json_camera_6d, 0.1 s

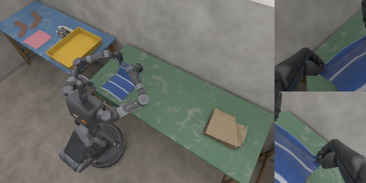R 5 -208 1932, 11 41 91, 51 -81 30, 0, tips 14 39 124, 21 54 126, 1 50 126, -13 47 122, -28 49 109. L -166 -322 2017, 20 46 87, -69 69 -21, 0, tips 15 -39 125, 21 -54 127, 3 -51 127, -12 -47 122, -28 -49 109. Base. Camera 2458, -6 -55 -83
{"right": {"position": [0.005, -0.208, 1.932], "rotation": [-0.852, -0.430, 0.298, 0.511, -0.806, 0.298], "gripper": 0.000, "thumb": [0.014, 0.039, 0.124], "index": [0.021, 0.054, 0.126], "middle": [0.001, 0.050, 0.126], "ring": [-0.013, 0.047, 0.122], "little": [-0.028, 0.049, 0.109]}, "left": {"position": [-0.166, -0.322, 2.017], "rotation": [0.698, 0.555, -0.453, -0.688, 0.694, -0.210], "gripper": 0.000, "thumb": [0.015, -0.039, 0.125], "index": [0.021, -0.054, 0.127], "middle": [0.003, -0.051, 0.127], "ring": [-0.012, -0.047, 0.122], "little": [-0.028, -0.049, 0.109]}, "base": [0.000, 0.000, 0.000]}

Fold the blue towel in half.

{"right": {"position": [0.002, -0.208, 1.928], "rotation": [-0.853, -0.429, 0.299, 0.510, -0.809, 0.293], "gripper": 0.000, "thumb": [0.021, 0.079, 0.101], "index": [0.019, 0.029, 0.114], "middle": [0.005, 0.037, 0.119], "ring": [-0.013, 0.047, 0.122], "little": [-0.028, 0.050, 0.109]}, "left": {"position": [-0.169, -0.321, 2.013], "rotation": [0.698, 0.555, -0.453, -0.687, 0.697, -0.205], "gripper": 0.000, "thumb": [0.021, -0.084, 0.100], "index": [0.019, -0.029, 0.114], "middle": [0.005, -0.037, 0.119], "ring": [-0.012, -0.047, 0.121], "little": [-0.028, -0.049, 0.109]}, "base": [-0.035, 0.002, 0.000]}
